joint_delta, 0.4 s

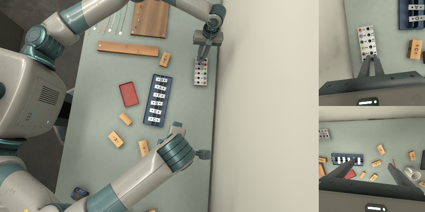R joints 120 7 -102 64 -60 97 -125, 664 -6 1085, 0 0 -100, 0 -100 0, 128. L joints 104 51 -114 61 118 -78 -72, 714 474 857, 6 -26 -96, -98 -21 0, 15. Torso joints 566. Base. Camera 613 16 1779, -4 16 -99, 96 29 1

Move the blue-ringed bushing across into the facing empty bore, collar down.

L497500500500500501499493 B500500500
